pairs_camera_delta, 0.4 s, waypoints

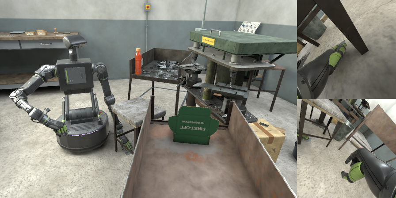R -594 250 1348, 19 90 40, 98 -16 -10, 17, tips 14 24 124, 15 69 125, 6 44 74, -10 40 66, -21 39 60. L -252 498 1957, 1 92 38, -63 -29 72, 31, tips 55 -104 75, 27 -143 96, 4 -156 99, -18 -145 97, -39 -123 85. Base. Camera 1253, 2 -91 -41

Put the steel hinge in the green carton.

R: position x=+0 y=+0 z=+0 thumb thumb_x=+0 thumb_y=+0 thumb_z=+0 index index_x=+0 index_y=+0 index_z=+0 middle middle_x=+0 middle_y=+0 middle_z=-1 ring ring_x=+0 ring_y=+0 ring_z=+0 little little_x=+0 little_y=+0 little_z=+0 | L: position x=+0 y=+1 z=+2 rotation rx=+1.0 ry=-0.4 rz=+0.9 grip=-2 index index_x=+0 index_y=+1 index_z=+2 middle middle_x=+0 middle_y=+3 middle_z=+3 ring ring_x=+1 ring_y=-1 ring_z=+0 | base forward=+0 left=+0 turn_left=+0.0
